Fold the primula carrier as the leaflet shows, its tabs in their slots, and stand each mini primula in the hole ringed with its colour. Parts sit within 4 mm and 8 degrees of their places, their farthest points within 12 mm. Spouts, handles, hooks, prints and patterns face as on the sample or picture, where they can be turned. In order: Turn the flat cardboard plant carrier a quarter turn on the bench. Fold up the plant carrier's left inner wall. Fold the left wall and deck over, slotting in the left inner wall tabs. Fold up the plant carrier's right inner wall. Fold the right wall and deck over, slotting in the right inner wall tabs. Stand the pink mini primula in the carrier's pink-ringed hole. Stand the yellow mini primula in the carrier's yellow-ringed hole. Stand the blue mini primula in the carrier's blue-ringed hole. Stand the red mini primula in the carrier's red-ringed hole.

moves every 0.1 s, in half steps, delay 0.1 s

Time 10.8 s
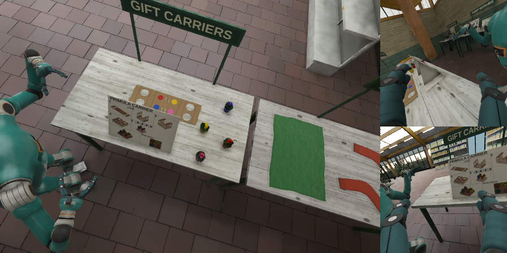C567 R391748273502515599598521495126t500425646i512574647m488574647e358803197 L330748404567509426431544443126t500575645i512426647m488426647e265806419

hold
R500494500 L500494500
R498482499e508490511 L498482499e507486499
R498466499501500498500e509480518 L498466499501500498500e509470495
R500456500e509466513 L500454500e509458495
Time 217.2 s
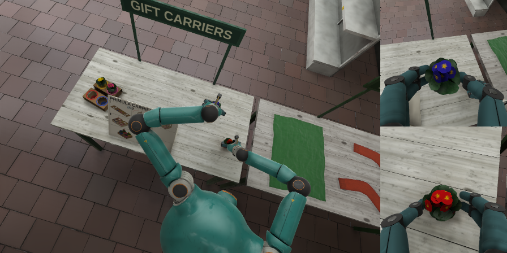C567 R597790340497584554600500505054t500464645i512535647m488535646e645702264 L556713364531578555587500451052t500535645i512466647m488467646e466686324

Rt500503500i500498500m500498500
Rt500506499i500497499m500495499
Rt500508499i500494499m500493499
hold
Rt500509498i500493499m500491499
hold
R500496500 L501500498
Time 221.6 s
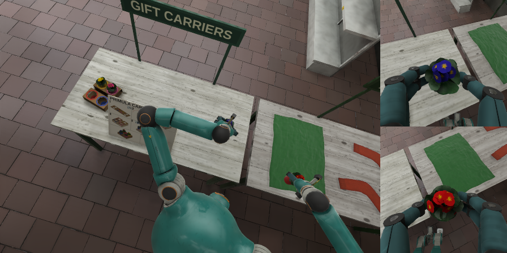C567 R648713273534584543578501438051t500465645i512533646m488534646e655670178 L568713337539578550578500438052t500535645i512466647m488467646e470675327

B465530492
B462533492
B460535491
B459535491
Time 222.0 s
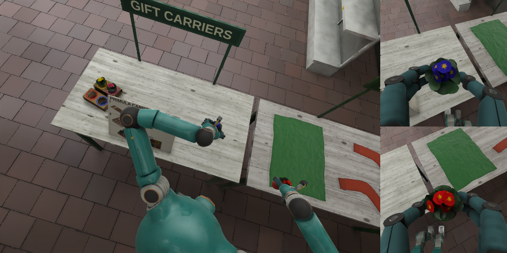C567 R629713267535584542577501436051t500465645i512533646m488534646e632670171 L550713333540578549577500436052t500535645i512466647m488467646e452675325

B458536490
B456537490
B455538490
Lt500490498i500507499m500505500 B456538491
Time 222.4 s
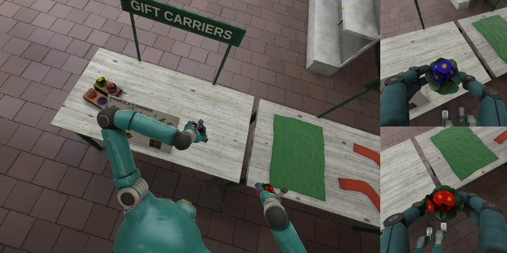C567 R606713259536584541575501433051t500465645i512533646m488534646e606670163 L529713328542578547575500433052t500535645i512466647m488467646e430675323

B457537491
B459536491
B460535491
B462533491
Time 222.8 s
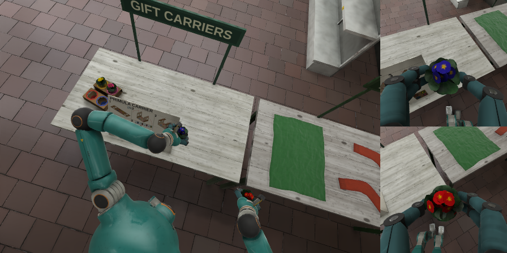C567 R582713253537584540573501431051t500465645i512533646m488534646e580670157 L507713323543577546573500431052t500535645i512465647m488466647e409675321

B464531492
B467528493
B471525493
B475521494
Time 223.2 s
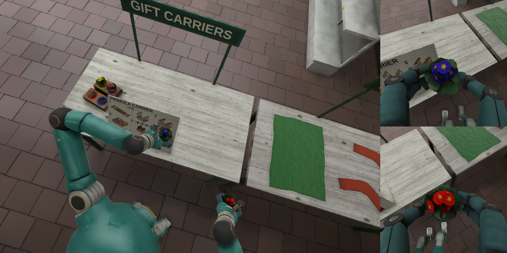C567 R562713248538584539571500429051t500465645i512533646m488534646e559670152 L489713320545577545571500429052t500535645i512465647m488466647e392675321

B478518495
B482515496
B487511497
B492507499
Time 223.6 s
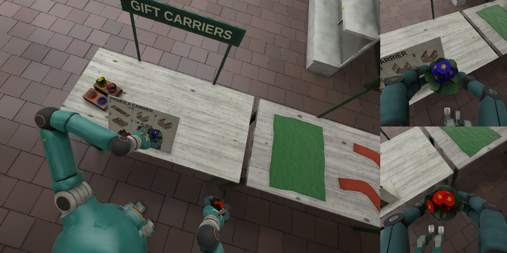C567 R551713245539584538570500428051t500465645i512533646m488534646e548670150 L479713319545577544570500428052t500535645i512465647m488466647e383675320

hold
B499501500
B499502499
B497504498
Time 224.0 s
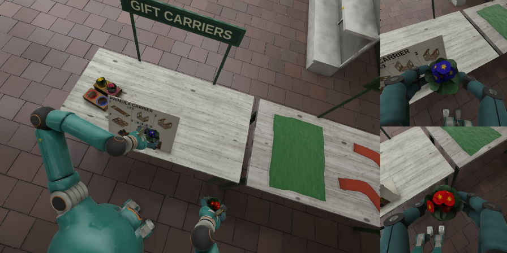C567 R550713245539584538570501428051t500465645i512533646m488534646e546670150 L478713319545578544570500428052t500535645i512465647m488466647e381675321

B496506498
B495508498
B494510498
B493512497
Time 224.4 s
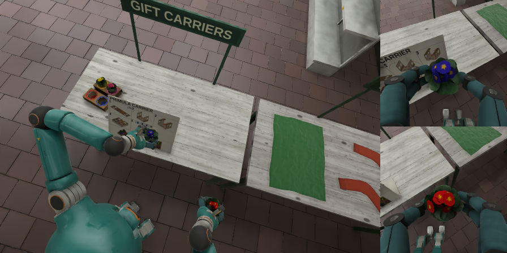C567 R546713245539584538569501428051t500465645i512533646m488534646e542670150 L475713319545577544569500428052t500535645i512465647m488466647e378675322

B492514496
B491515496
B490517496
B489519495
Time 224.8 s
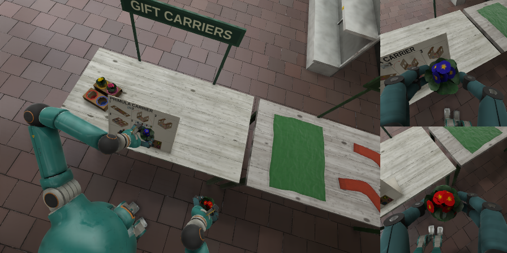C567 R540713246539584538568501427051t500465645i512533646m488534646e534670151 L469713321546577543569500427052t500535645i512465647m488466647e372675325

B488520494
B487521494
B486523494
B486525494
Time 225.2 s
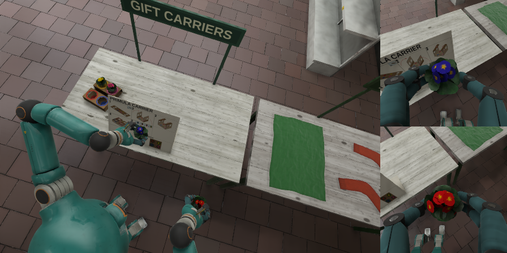C567 R532713246540584537567501426051t500465645i512533646m488534646e526670151 L462713322547577543567500426052t500535645i512465647m488466647e366675327

B485526493
B484528492
B483529492
B482530492
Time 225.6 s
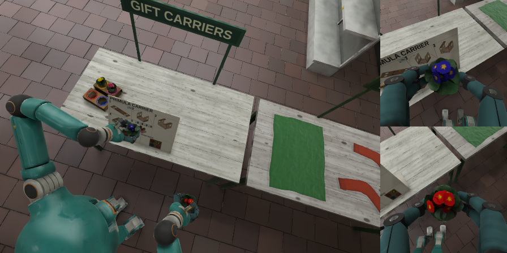C567 R518713248541584536565501424051t500465645i512533646m488534646e508670154 L451713326548578542566500424052t500535645i512465647m488466647e353675334

B481531492
B481533491
B481534491
B480534491
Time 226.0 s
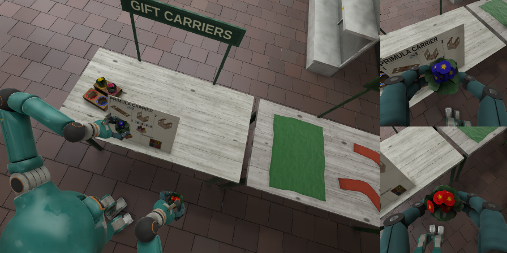C567 R505713250542584535564501423051t500465645i512533646m488534646e495670155 L440713329549577541564500423052t500535645i512465647m488466647e344675339

B479535491
B478537490
B478537490
B478538490
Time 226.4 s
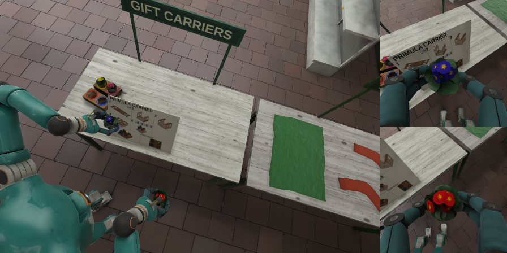C567 R487713253543584534561501421051t500465645i512533646m488534646e471670159 L424713334550577539561500421052t500535645i512465647m488466647e327675348

B478538490
B477539490
B477540489
Li500508499m500507499 B477540489
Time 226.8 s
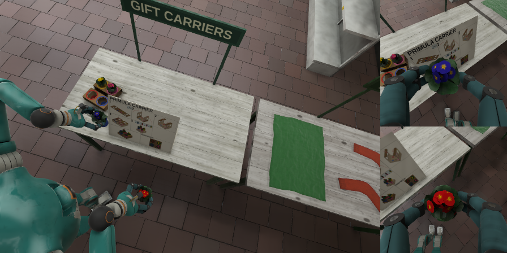C567 R470713257544584532559501419051t500465645i512533646m488534646e450670164 L409713340551578537559500419052t500535645i512465647m488466647e312675357

B476540489
B476540490
B477540490
B477540489
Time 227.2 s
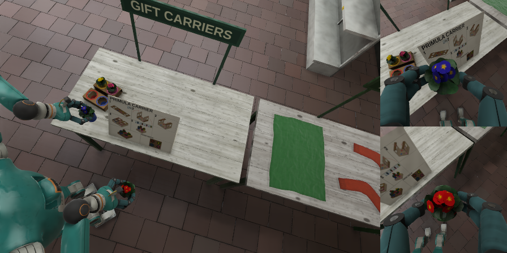C567 R451713261545584531556501417051t500465645i512533646m488534646e429670169 L394713346552577536556500417052t500535645i512465647m488466647e298675366

B477540489
B476540489
B476540489
B477539490
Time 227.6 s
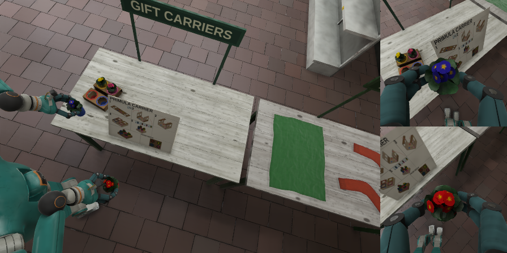C567 R433713266546584529553501415051t500465645i512533646m488534646e408670174 L379713353553578534553500415052t500535645i512465647m488466647e283675376

B478538490
B478538490
B478538490
B478537490
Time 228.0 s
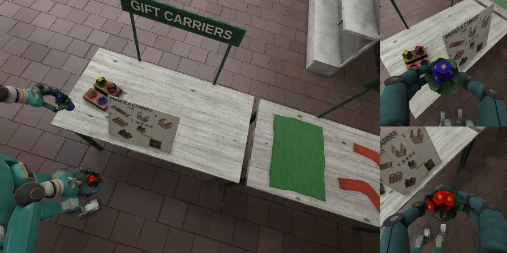C567 R416713271547584528550501414051t500465645i512533646m488534646e388670180 L364713360554578532550500414052t500535645i512465647m488466647e270675386

B478537490
B479536490
B480534491
B480533491
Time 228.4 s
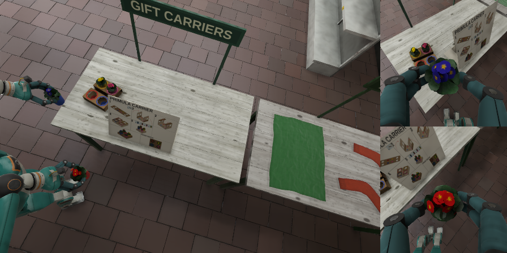C567 R400713277548584526548501412051t500465645i512533646m488534646e370670187 L351713367555577530548500412052t500535645i512465647m488466647e258675396

B481532491
B482532491
B483530492
B483529493
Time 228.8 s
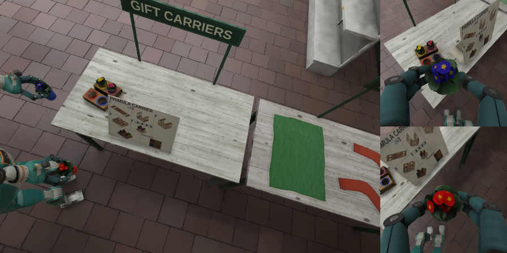C567 R386713282548584525545501411051t500465645i512533646m488534646e354670193 L339713374556577529545500411052t500535645i512465647m488466647e247675405

B484527493
B484526493
B485525493
B486523494
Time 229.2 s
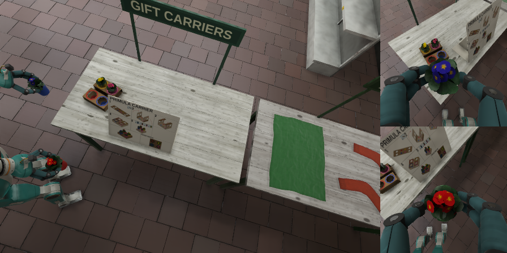C567 R375713287549584524543501410051t500465645i512533646m488534646e340670198 L330713379557577528543500410052t500535645i512465647m488466647e238675413

B488521495
B489520495
B489519495
B490517495
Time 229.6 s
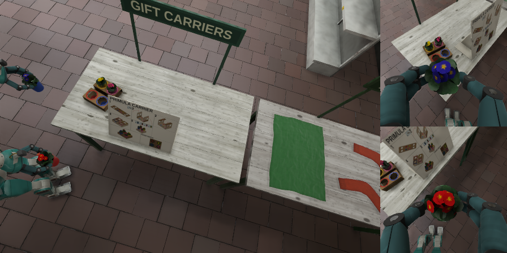C567 R366713291549584523542501409051t500465645i512533646m488534646e330670203 L323713384557577527542500409052t500535645i512465647m488466647e232675419

B491515496
B492513496
B493511497
B494509498
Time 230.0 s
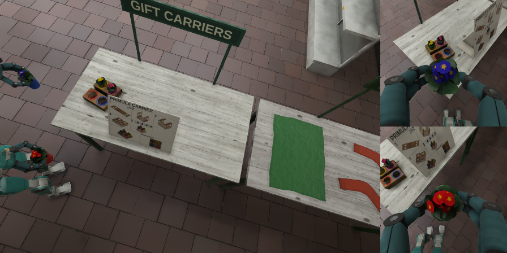C567 R359713293550584523541500409051t500465645i512533646m488534646e323670205 L318713387558577526541500409052t500535645i512465647m488466647e228675423

B496507498
B497506498
B497504499
B498502500
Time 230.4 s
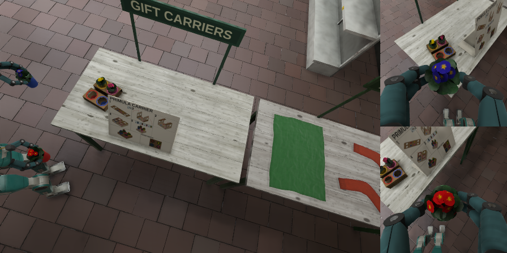C567 R357713295550584522540501408051t500465645i512533646m488534646e321670207 L315713389558577526540500408052t500535645i512465647m488466647e226675424

B500501499
B501503498
B502506497
B502509496
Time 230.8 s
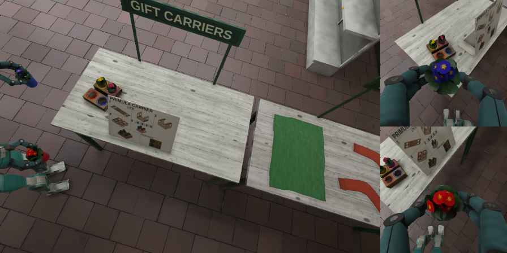C567 R356713295550584522540501408051t500465645i512533646m488534646e320670208 L315713389558577525540500408052t500535645i512465647m488466647e226675426

B503512494
B504515493
B505517491
B506520489
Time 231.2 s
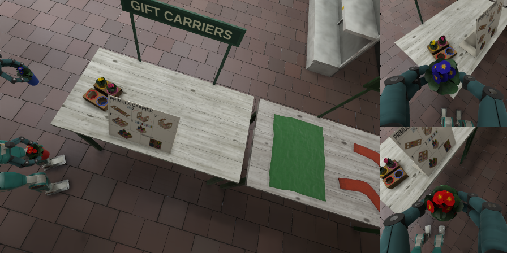C567 R355713298550584521538501408051t500465645i512533646m488534646e317670212 L316713394558577524538500408052t500535645i512465647m488466647e228675432

B506522488
B507525487
B508527486
B508529485
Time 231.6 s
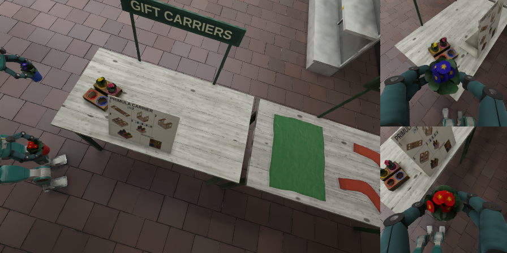C567 R354713304551584519534501406051t500465645i512533646m488534646e312670220 L318713401559577522534500406052t500535645i512465647m488466647e232675444

B509531484
B510533483
B510534482
B510536481
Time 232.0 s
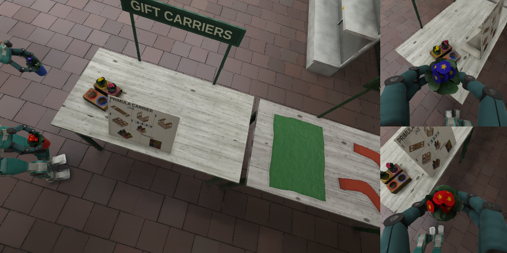C567 R353713311552584517530501405051t500465645i512533646m488534646e307670228 L321713409560577519530500405052t500535645i512465647m488466647e236675454

B510537481
B511538481
B511538480
Ri500495500 B511538480
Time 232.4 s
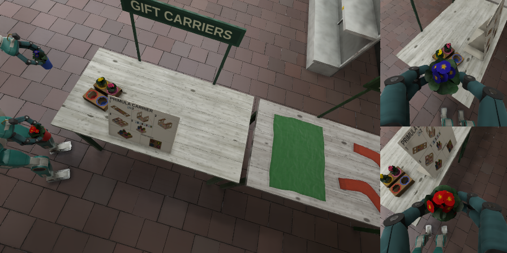C567 R351713322553584513524501403051t500465645i512533646m488534646e300670243 L326713422561577515524500403052t500535645i512465647m488466647e246675475

B511539480
B511539480
B511538480
B511537480
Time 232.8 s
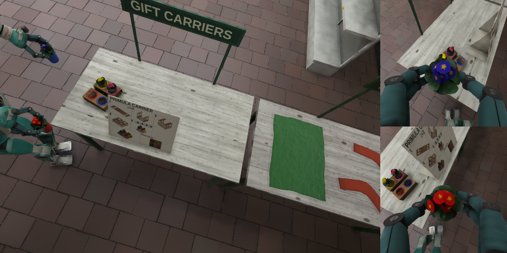C567 R350713333554584510518501402051t500466645i512533647m488535646e294670257 L332713434562577511518500402052t500535645i512465647m488466647e255675491

B511536481
B511536481
B510534482
B509532483
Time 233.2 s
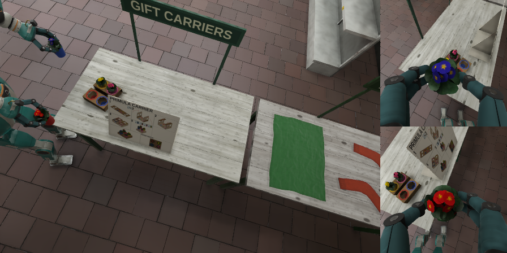C567 R350713342554584507512501401051t500466645i512533647m488535646e290670270 L338713444563577508512500401052t500535645i512465647m488466647e264675506

B508530485
B508529485
B508527486
B507524487
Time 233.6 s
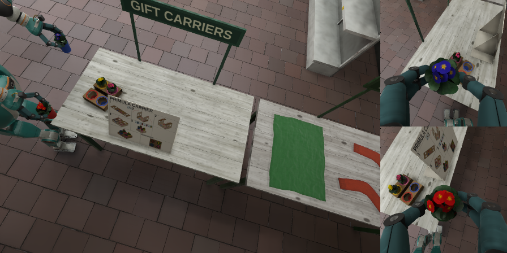C567 R351713349554584505508501400051t500466645i512533647m488535646e288670278 L343713452563577505508500400052t500535645i512465647m488466647e270675515

B506521489
B505519490
B505517491
B504514493
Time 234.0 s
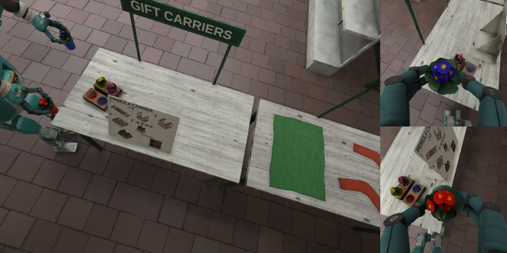C567 R351713355554584502504501400051t500466645i512533647m488535646e285670288 L347713458563577502504500400052t500535645i512465647m488466647e278675525

B503511495
B502508496
B501505497
hold
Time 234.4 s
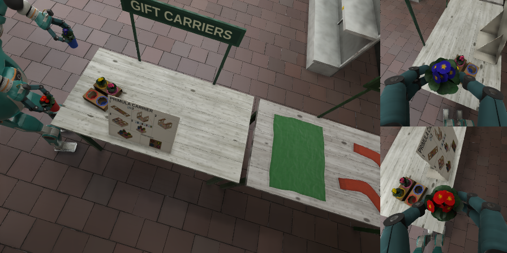C567 R352713358554584501502500400051t500466645i512533647m488535646e285670291 L350713461563577501502500400052t500535645i512465647m488466647e281675528

hold
hold
L505512489500502500500
L513526477500506500500
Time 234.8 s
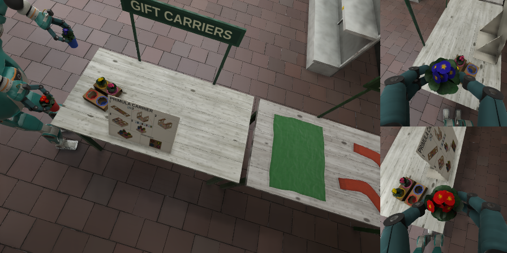C567 R352713358554584501502501400051t500466645i512533647m488535646e284670291 L350713461563577501502500400052t500535645i512465647m488466647e281675528

L523544460500510500500
L532560446500512500500
L536570437500514500500
L538572434500514500500e563508457
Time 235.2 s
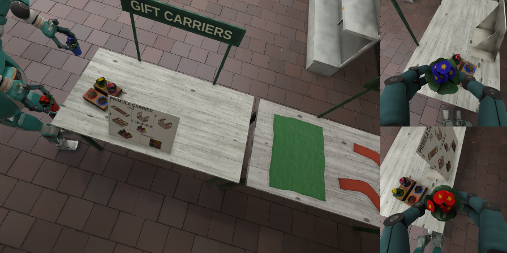C567 R352713358554584501502500400051t500466645i512533647m488535646e285670291 L354722453563578497495500400052t500535645i512465647m488466647e289675524

L537572436501514498500
L535574435501516498500
L537572436500516500500
L538574434500514500500
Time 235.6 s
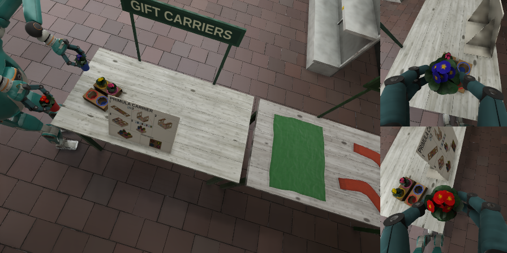C567 R352713358555584501502500400051t500466645i512533647m488535646e285670291 L363741436562578490483501402052t500535645i512465647m488466647e306681511

L538574434498514499500e556536447
L537574436498516499500e550538446
L537572436501516498500e547542447
L536572437500514500500e543548445
